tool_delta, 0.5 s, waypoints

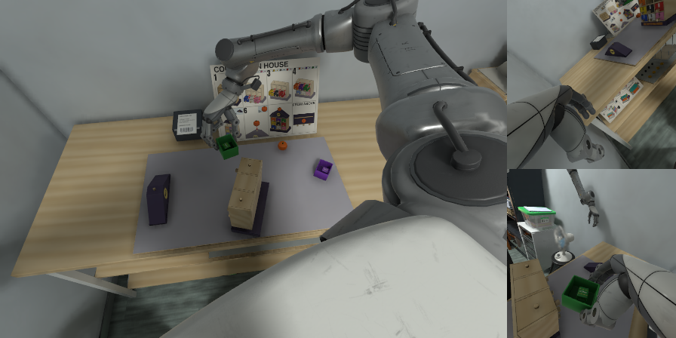R -87 547 483, 16 93 -33, -90 0 -43, 45, tips 14 20 134, 26 81 135, 7 81 135, -11 46 61. L -643 617 6, 0 100 0, -12 0 -99, 59, tips 12 -13 134, 26 -88 136, 7 -89 136, -11 -43 71. Base. Head -33 55. Camera 757, 0 82 57, 100 0 0

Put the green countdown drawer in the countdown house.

R567587556531501422485t501523495i499488498m499488497r500499500 L500500499t500500500i500500500m500500500r500500500 B500500500
